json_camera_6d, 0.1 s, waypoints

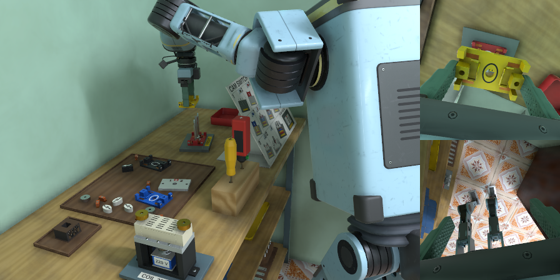R 508 -231 1168, 4 92 40, 98 -11 15, 110. L -77 -149 1347, 4 92 40, 14 -40 91, 89. Base. Camera 572, -4 -92 -39
{"right": {"position": [0.508, -0.231, 1.168], "rotation": [-0.184, -0.385, 0.904, 0.982, -0.111, 0.152], "gripper": 0.110}, "left": {"position": [-0.077, -0.149, 1.347], "rotation": [-0.989, -0.024, 0.143, 0.140, -0.400, 0.906], "gripper": 0.089}, "base": [0.000, 0.000, 0.000]}

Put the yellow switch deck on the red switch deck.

{"right": {"position": [0.508, -0.231, 1.167], "rotation": [-0.184, -0.382, 0.906, 0.982, -0.112, 0.152], "gripper": 0.110}, "left": {"position": [-0.068, -0.140, 1.349], "rotation": [-0.989, -0.024, 0.143, 0.140, -0.400, 0.906], "gripper": 0.085}, "base": [0.000, 0.000, 0.000]}
